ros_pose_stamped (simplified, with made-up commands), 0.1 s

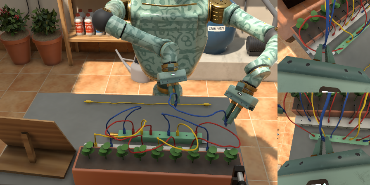R 515 40 189, 54 18 -82, 31 -95 0, 11. L 621 237 187, 38 -45 -81, -76 -65 1, 11. Base. Camera 1610 26 993, -81 -10 -57, -10 99 -3
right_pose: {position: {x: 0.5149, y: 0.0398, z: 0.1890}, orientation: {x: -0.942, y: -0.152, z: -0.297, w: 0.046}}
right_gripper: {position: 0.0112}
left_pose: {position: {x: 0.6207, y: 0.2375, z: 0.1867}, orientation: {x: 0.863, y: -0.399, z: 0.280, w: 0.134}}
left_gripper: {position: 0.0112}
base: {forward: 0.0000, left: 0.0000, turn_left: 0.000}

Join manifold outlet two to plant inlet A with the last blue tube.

right_pose: {position: {x: 0.5238, y: 0.0695, z: 0.1514}, orientation: {x: -0.924, y: -0.129, z: -0.357, w: 0.048}}
right_gripper: {position: 0.0002}
left_pose: {position: {x: 0.6334, y: 0.2442, z: 0.1520}, orientation: {x: 0.825, y: -0.431, z: 0.322, w: 0.172}}
left_gripper: {position: 0.0000}
base: {forward: 0.0000, left: 0.0001, turn_left: 0.000}
